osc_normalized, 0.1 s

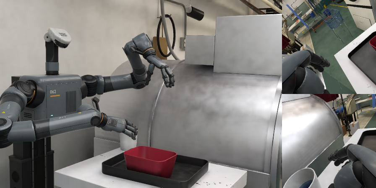R 433 78 116, -27 77 -58, 94 33 0, 96, tips 17 -13 122, 29 106 123, 6 107 125, -18 107 121. L 538 203 331, 0 0 -100, -100 0 0, 96, tips 17 13 122, 29 -106 123, 6 -107 125, -18 -107 121. Camera 1327 -1130 470, -55 83 -12, 83 55 2

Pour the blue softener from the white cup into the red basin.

[-0.012, 0.022, -0.032, 0.000, 0.000, 0.000, -1.00, 0.000, 0.000, 0.000, 0.000, 0.000, 0.000, 0.000, 0.000, 0.000, 0.000, 0.000, 0.000, 0.000, 0.000, 0.000, 0.000, 0.000, 0.000, -1.00, 0.000, 0.000, 0.000, 0.000, 0.000, 0.000, 0.000, 0.000, 0.000, 0.000, 0.000, 0.000]
